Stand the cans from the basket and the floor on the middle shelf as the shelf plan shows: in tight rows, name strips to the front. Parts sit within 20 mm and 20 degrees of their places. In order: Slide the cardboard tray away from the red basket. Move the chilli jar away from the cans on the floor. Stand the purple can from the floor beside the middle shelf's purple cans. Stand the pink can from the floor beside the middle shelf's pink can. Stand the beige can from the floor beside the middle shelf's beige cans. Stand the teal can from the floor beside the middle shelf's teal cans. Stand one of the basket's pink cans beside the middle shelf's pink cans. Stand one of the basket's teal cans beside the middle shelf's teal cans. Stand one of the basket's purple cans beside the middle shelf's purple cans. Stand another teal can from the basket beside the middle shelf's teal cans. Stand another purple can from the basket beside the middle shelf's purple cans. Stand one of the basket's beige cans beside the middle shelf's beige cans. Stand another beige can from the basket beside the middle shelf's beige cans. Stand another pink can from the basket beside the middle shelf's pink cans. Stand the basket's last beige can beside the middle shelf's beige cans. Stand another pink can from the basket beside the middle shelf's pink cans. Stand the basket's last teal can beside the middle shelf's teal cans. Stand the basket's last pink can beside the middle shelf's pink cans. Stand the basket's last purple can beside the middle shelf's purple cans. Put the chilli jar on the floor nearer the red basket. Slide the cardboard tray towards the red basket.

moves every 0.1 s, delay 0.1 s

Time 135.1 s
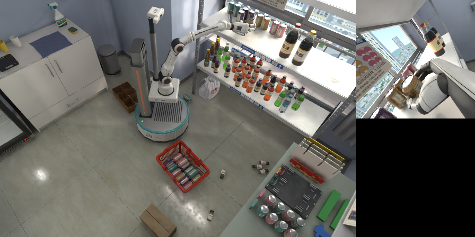C553 R665782729564526572575498434058t521527676i534606678m508607677r485561580l469560572e504800672

R505500506500499500500
R512502513500498500500
R518506519500497500500
R520505522501496500500
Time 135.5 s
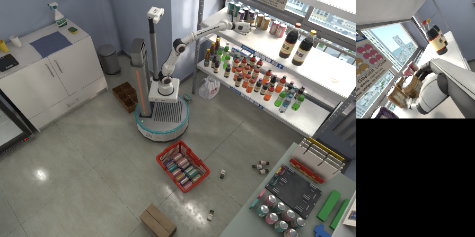C553 R670784735562527574577498436058t521527676i534606678m508607677r485561580l469560572e511803675

R520505523501496500500
R520505523501497499500
R518504521501497499500
R516503517501497499500
